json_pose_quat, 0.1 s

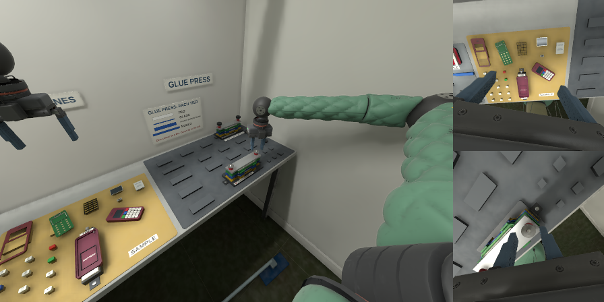R 671 -420 115, 0 0 -100, -28 -96 0, 40. L 677 298 322, 0 0 -100, 0 -100 0, 110. Base. Camera 143 -35 551, 75 -31 -59, -38 -92 0
{"right": {"position": [0.671, -0.420, 0.115], "rotation": [0.001, -0.990, 0.139, 0.000], "gripper": 0.040}, "left": {"position": [0.677, 0.298, 0.322], "rotation": [0.001, -1.000, 0.000, 0.001], "gripper": 0.110}, "base": [0.000, 0.000, 0.000]}

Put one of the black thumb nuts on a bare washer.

{"right": {"position": [0.693, -0.429, 0.140], "rotation": [0.001, -0.995, 0.104, 0.000], "gripper": 0.051}, "left": {"position": [0.676, 0.298, 0.323]}}
